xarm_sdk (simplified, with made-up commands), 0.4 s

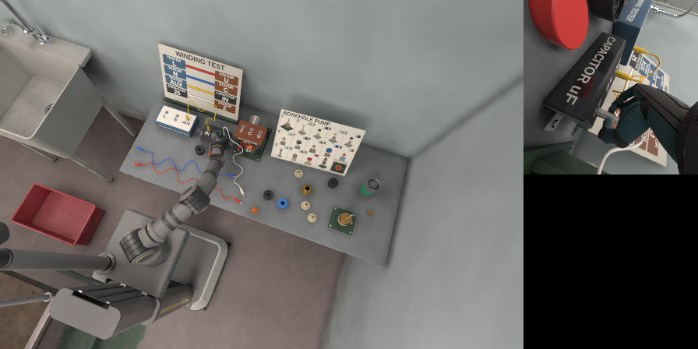R 697 -52 63, 82 -30 -49, 37 93 7, 7, tips 14 25 89, 15 51 92, 5 38 52. Base. Camera 127 -429 1416, 30 9 -95, 34 -94 2
arm.set_servo_cartesian([697.0, -51.6, 62.7, 172.3, 60.7, 151.2])
arm.set_gripper_position(71)
arm.move_thumb(13.6, 25.1, 89.3)
arm.move_index(15.3, 50.5, 91.6)
arm.move_middle(5.1, 38.4, 51.9)
base.move(0.0, 0.0, 0.0)

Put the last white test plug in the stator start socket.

arm.set_servo_cartesian([660.8, -39.4, 73.4, 172.4, 60.7, 151.3])
arm.set_gripper_position(150)
arm.move_thumb(14.5, 20.9, 90.7)
arm.move_index(14.3, 58.5, 91.6)
arm.move_middle(5.1, 36.4, 61.1)
base.move(0.0, -0.1, 0.0)
